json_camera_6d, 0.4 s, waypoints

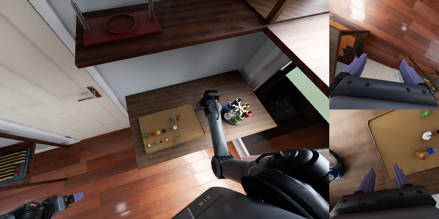R 262 10 866, 0 41 91, -99 13 -6, 52. L -447 439 560, 0 41 91, -85 47 -22, 94. Base. Head -31 66. Camera 944, 0 -41 -91
{"right": {"position": [0.262, 0.010, 0.866], "rotation": [0.142, 0.901, -0.409, -0.990, 0.129, -0.060], "gripper": 0.052}, "left": {"position": [-0.447, 0.439, 0.560], "rotation": [0.521, 0.777, -0.353, -0.854, 0.474, -0.216], "gripper": 0.094}, "base": [0.000, 0.000, 0.000], "head": [-0.548, 1.144]}

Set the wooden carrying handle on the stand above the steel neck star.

{"right": {"position": [0.158, 0.026, 0.876], "rotation": [0.592, 0.734, -0.333, -0.806, 0.538, -0.247], "gripper": 0.052}, "left": {"position": [-0.447, 0.439, 0.560], "rotation": [0.521, 0.777, -0.353, -0.854, 0.474, -0.216], "gripper": 0.094}, "base": [0.000, 0.000, 0.000], "head": [-0.546, 1.144]}
